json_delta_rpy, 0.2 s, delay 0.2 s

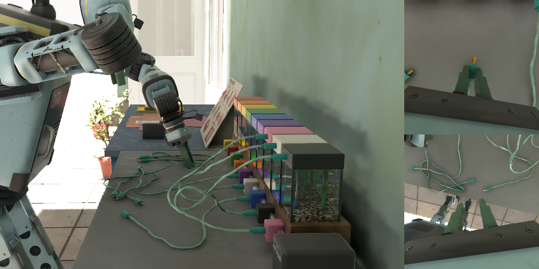R 283 -138 1173, 19 10 -98, 44 -90 -1, 30. L 483 143 878, 36 -11 -92, -28 -96 1, 12. Base. Camera 420 -1527 1294, 6 98 -19, 100 -6 1

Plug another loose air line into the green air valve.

{"left": {"position": {"x": 37.2, "y": 22.9, "z": -0.2}, "rotation": {"roll": -0.2, "pitch": -0.2, "yaw": 6.0}, "grip": 0.00}}
